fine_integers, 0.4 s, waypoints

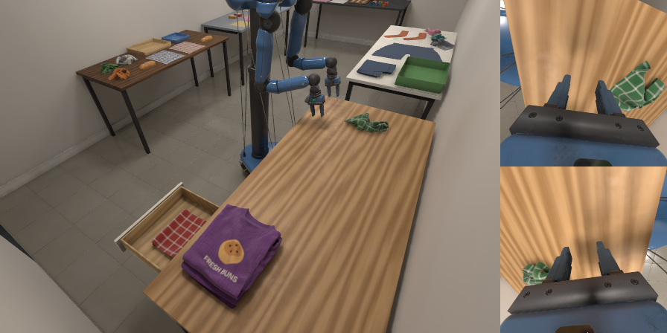R 396 -133 912, 26 0 -97, -97 0 -26, 48. L 397 163 911, 26 0 -97, 97 0 26, 48. Base. Camera 819 -1543 1798, -41 60 -68, 84 54 -4
39555,-13320,91164,-20771,20862,-2744,4787,39655,16270,91106,20837,20753,2701,4827,0,0,0

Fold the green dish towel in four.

39501,-13463,91165,-20756,20849,-2727,4787,39609,16138,91156,20844,20756,2735,4827,669,1272,0
